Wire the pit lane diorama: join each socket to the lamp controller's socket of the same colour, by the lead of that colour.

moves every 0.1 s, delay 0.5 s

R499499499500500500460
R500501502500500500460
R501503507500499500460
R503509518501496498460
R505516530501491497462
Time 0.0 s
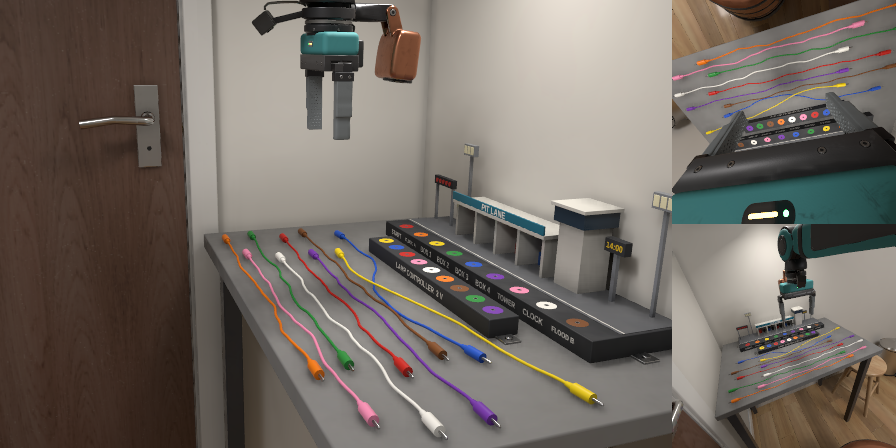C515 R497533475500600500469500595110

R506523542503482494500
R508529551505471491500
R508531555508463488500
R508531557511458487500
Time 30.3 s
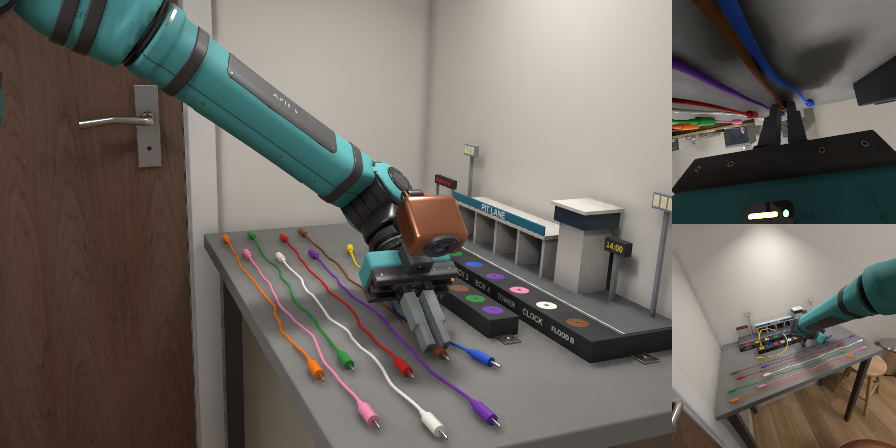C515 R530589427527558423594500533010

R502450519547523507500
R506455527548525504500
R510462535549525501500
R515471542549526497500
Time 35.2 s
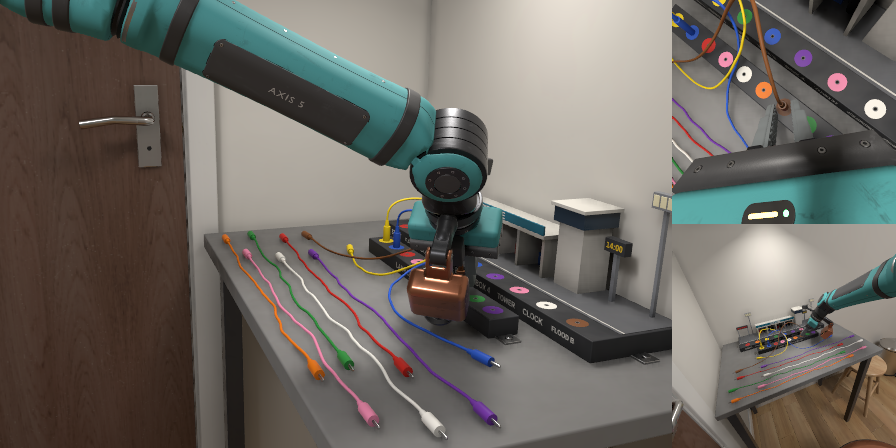C515 R543582466520582554594500465020

R484449455489493504500
R483458447479487506500
R485477440469482508500
R486494437463479508500
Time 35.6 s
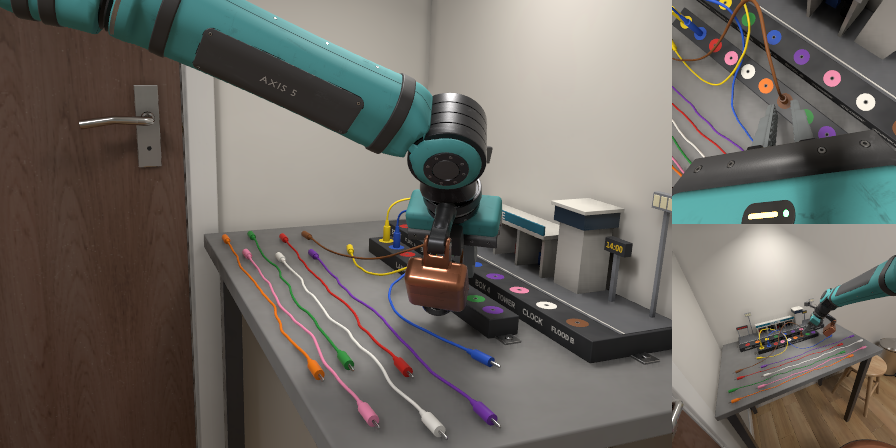C515 R542576462520582554594500465020

R488509437459477506500
R489517438457476504500
R492522439457475501500
R495525440457476498500
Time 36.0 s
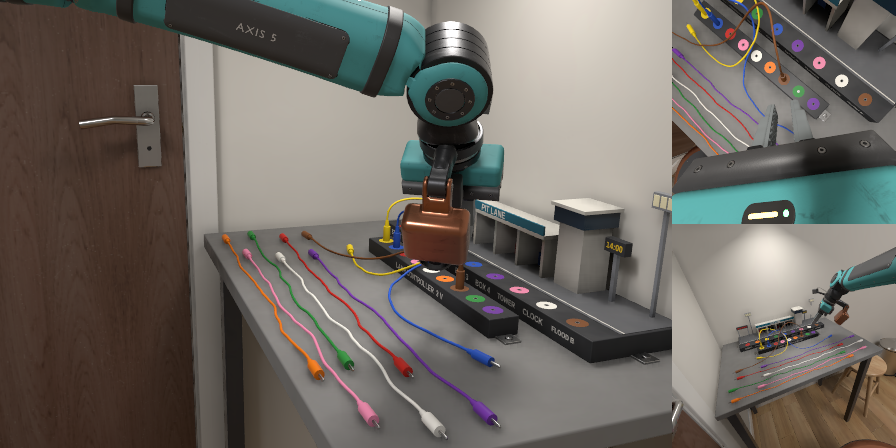C515 R537560449515587547596500471020

R499529441457476495500
R503530443458478492500
R506531449465482492500
R508530456474487493500
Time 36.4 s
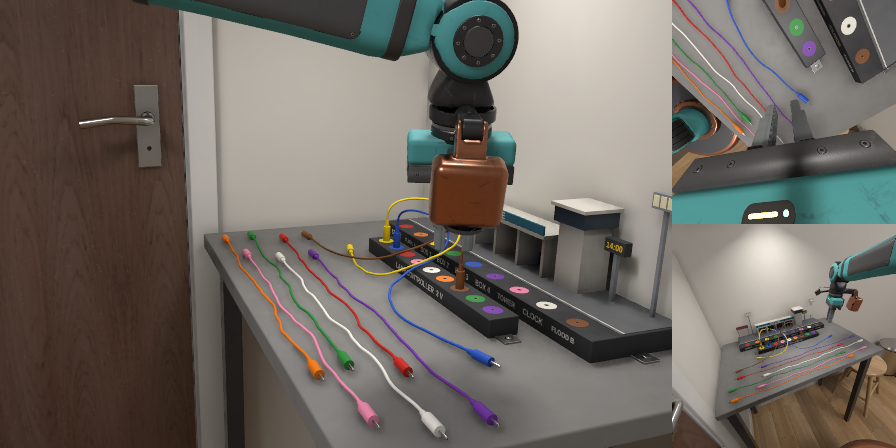C515 R533561428501600508600499495020

R508525467484492495500
R506519477491496497500
R503511488
hold
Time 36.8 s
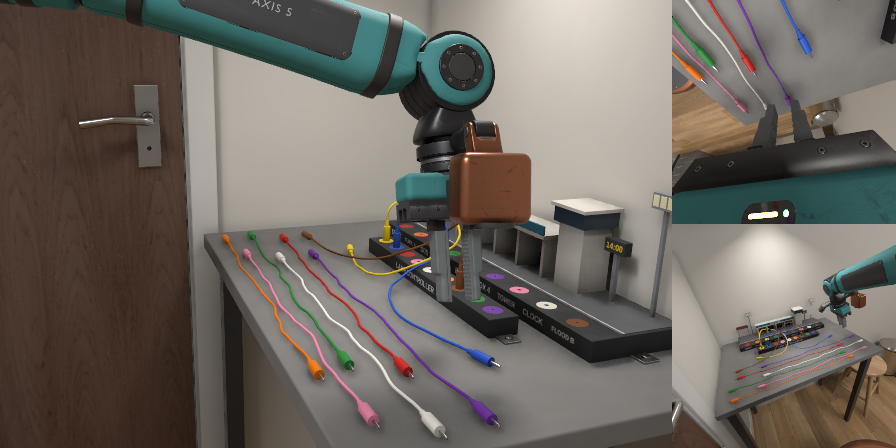C515 R532570409508593463598500522020

R500501498
hold
hold
hold
